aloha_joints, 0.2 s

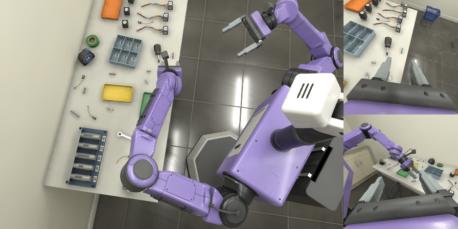R joints 144 126 65 142 111 76 -65, 346 -243 291, 44 86 -27, 90 -42 13, 94. L joints 111 19 66 101 69 32 32, 532 -110 121, 40 -61 -68, -83 -56 1, 50. Torso joints 715. Camera 254 274 1049, 15 -21 -97, -82 -57 0
[1.930, 0.337, 1.147, 1.770, 1.203, 0.562, 0.563, 0.53, 2.507, 2.207, 1.137, 2.480, 1.938, 1.320, -1.131, 1.00, 0.715]

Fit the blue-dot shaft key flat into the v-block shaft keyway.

[1.848, 0.208, 1.135, 1.601, 1.314, 0.546, 0.400, 0.53, 2.507, 2.208, 1.137, 2.481, 1.939, 1.320, -1.131, 1.00, 0.715]
